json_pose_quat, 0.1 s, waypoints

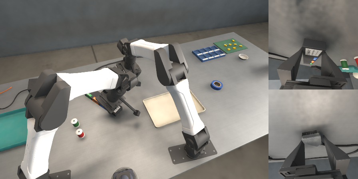R 514 -124 14, 29 8 -96, -29 96 -1, 62. L 332 0 17, 35 33 -88, -66 75 1, 60. Camera -84 -16 641, 63 -13 -76, -21 -98 0
{"right": {"position": [0.514, -0.124, 0.014], "rotation": [0.149, -0.146, 0.978, 0.016], "gripper": 0.062}, "left": {"position": [0.332, 0.000, 0.017], "rotation": [0.231, -0.339, 0.907, 0.095], "gripper": 0.060}}

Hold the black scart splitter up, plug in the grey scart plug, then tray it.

{"right": {"position": [0.513, -0.122, 0.013], "rotation": [0.147, -0.146, 0.978, 0.014], "gripper": 0.039}, "left": {"gripper": 0.045}}
